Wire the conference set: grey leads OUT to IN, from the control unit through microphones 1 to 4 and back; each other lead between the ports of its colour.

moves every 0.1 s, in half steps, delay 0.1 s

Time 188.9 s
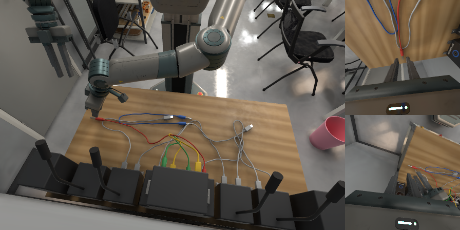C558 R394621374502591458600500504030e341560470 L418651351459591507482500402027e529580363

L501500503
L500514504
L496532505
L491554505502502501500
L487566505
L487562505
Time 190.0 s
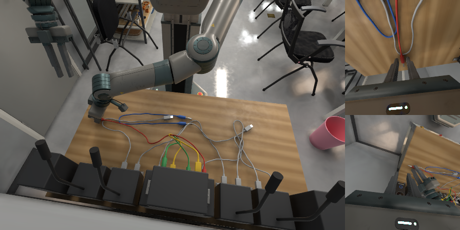C558 R394621374502591458600500504030e341560470 L415666352459591508481501402027e524590369

hold
hold
hold
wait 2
L504476502
L507450503e502468486
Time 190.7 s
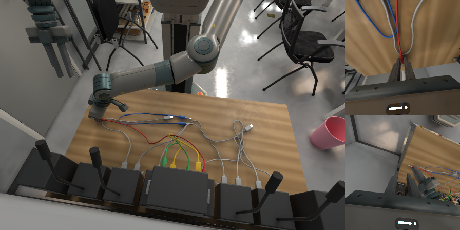C558 R393621374502591458600500504030e341560470 L415665352458590508481500402014e524590368

L514414507
L528394511
L551388522
L574396531501500498500
L592406539e594446460
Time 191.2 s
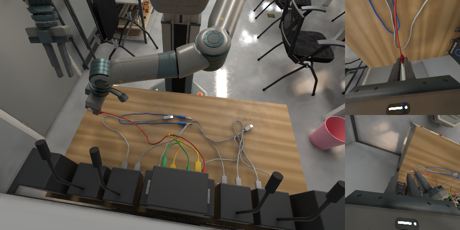C558 R393621374502591458600500504030e341560470 L422645355458590507482499402014e535578361

L602412542e599446465
L606418543503496499500
L607420544502490501500
L607422544502484501500
L611426541500482500500
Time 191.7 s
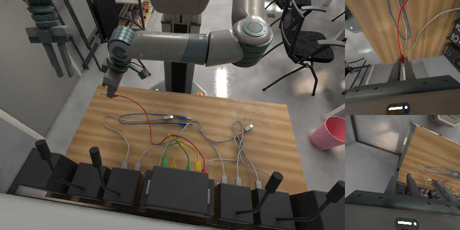C558 R394621374502591458600500504030e341561470 L441629362457590506486499401014e557567354

L618436531501480498500
L625448521503478499500
L631460513503474499500e621472506
L636468507502474501500e628474514
L637472505500472500500
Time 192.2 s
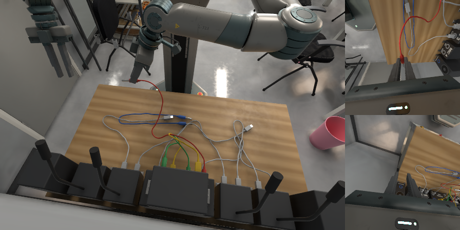C558 R394621374502591458600500504030e341561470 L467617367457590499502500400014e583559355

L637474505500470500500
L637470505500468500500
L637472505502468501500
L638472503502466501500
L638476499500466500500
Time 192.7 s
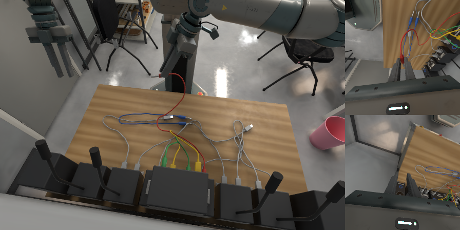C558 R394621374502591458600500504030e341561470 L498611368457589488527500404014e611556363

L638484490500464500500
L635496477500464500500e624494579
L632510460500464500500
L627524447500464500500
L624532439500462500500
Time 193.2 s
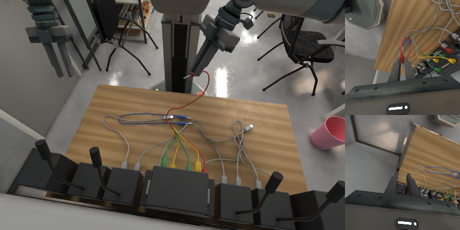C558 R394621374502591458600500504030e341560470 L524610364461589478549500413014e638556380

L622534434500462500500
L622534434498462499500
L621534436498462499500
L621534436498462499500
L619534435498464499500e546504566
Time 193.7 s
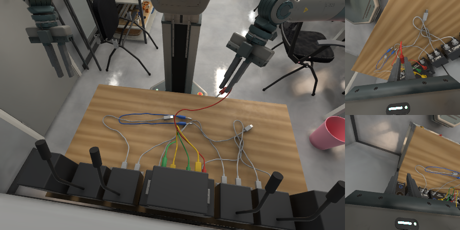C558 R394621374502591458600500504030e341560470 L550617349468589468571500430014e654560398

L620534433498464499500e540500561
L620534433498464499500
L617534431497464501500
L612536427497466501500
L604536416498468499500
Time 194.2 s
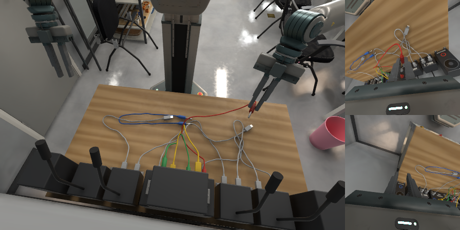C558 R394621374502591458600500504030e341561470 L576625334477589460587500451014e661561410

L593538407498470499500
L584540398498472499500
L578542395498472499500
L577540393496474498500e475514459
L576540395496476498500e472510456
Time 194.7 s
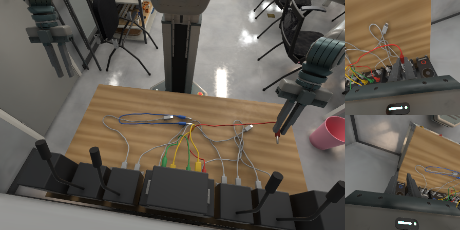C558 R394621374502591458600500504030e341561470 L597635311487589455596500473014e659564406

L576542395496478498500e468512452
L571546396498480499500e461522446
L555560402498486499500
L535572412498492499500
L515572432
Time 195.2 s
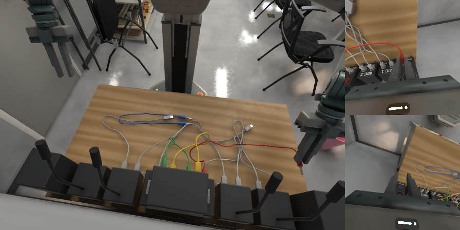C558 R394621374502591458600500504030e341561470 L610645291493588454599500485014e651569396

L502560454
L498536477
hold
hold
hold
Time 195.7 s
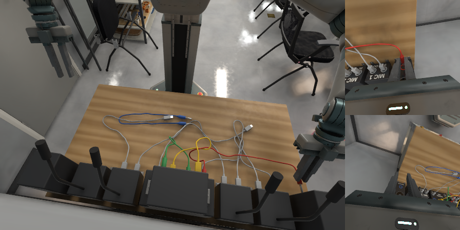C558 R394621374502591458600500504030e341560470 L611655283494588453599499486014e647573391

hold
hold
hold
L497498501
hold
L497498501
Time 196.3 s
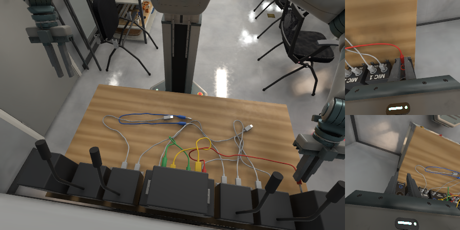C558 R394621374502591458600500504030e341561470 L611655283494588453599500486014e646573391

hold
hold
L498502499
L498506495502500501500
L498508495
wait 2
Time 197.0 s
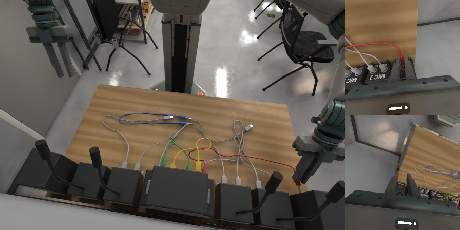C558 R394621374502591458600500504030e341561470 L610657282493588454599500486014e645574389

hold
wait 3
L501496498
L502496496
L502496492
L500498491
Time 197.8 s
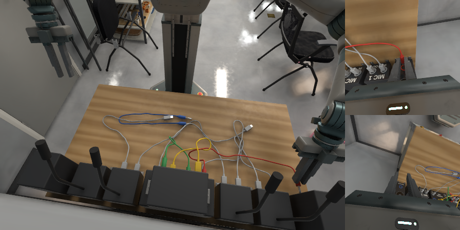C558 R394621374502591458600500504030e341560470 L611656281493588454599500486014e645574389

L497498488
L497498488
L497496488
L500496487
L499496488
